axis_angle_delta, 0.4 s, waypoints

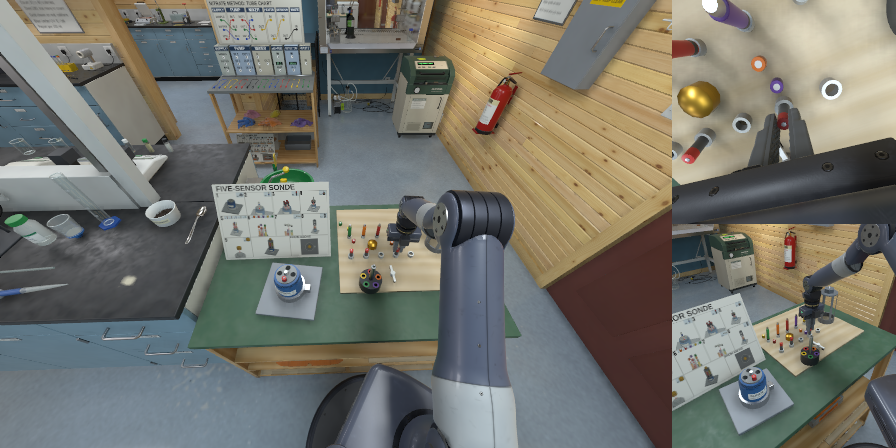R 559 267 61, 0 0 -100, 47 -88 0, 13. Base. Head 33 49. Camera 7 197 774, 56 36 -75, 54 -84 0

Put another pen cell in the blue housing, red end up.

position: -1.4 1.2 7.5; gripper: 0.0
base: 0.0 0.0 0.0
head: -0.1 0.0
